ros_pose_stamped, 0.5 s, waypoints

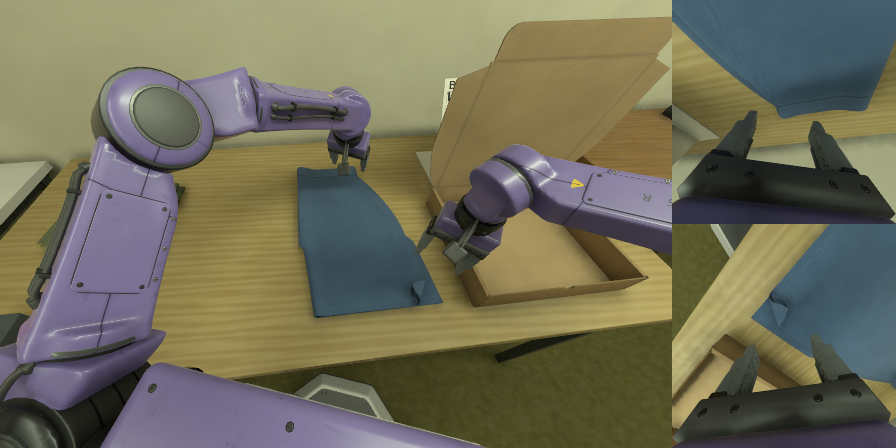R 416 -136 116, 3 10 -99, 29 95 10, 72. L 683 95 108, 42 1 -91, 11 99 6, 72. Base. Head 12 52. Camera 123 16 546, 60 13 -79, 21 -98 0
right_pose: {position: {x: 0.4156, y: -0.1360, z: 0.1159}, orientation: {x: 0.149, y: 0.987, z: 0.051, w: 0.005}}
right_gripper: {position: 0.0724}
left_pose: {position: {x: 0.6827, y: 0.0953, z: 0.1081}, orientation: {x: 0.059, y: 0.975, z: 0.020, w: 0.215}}
left_gripper: {position: 0.0724}
base: {forward: 0.0000, left: 0.0000, turn_left: 0.000}
head: {pan: 0.209, tilt: 0.907}

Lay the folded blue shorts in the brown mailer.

right_pose: {position: {x: 0.4900, y: -0.0886, z: 0.1038}, orientation: {x: 0.381, y: 0.924, z: 0.020, w: 0.007}}
left_pose: {position: {x: 0.5618, y: 0.1409, z: 0.0954}, orientation: {x: 0.343, y: 0.935, z: -0.033, w: 0.088}}
head: {pan: 0.207, tilt: 0.908}
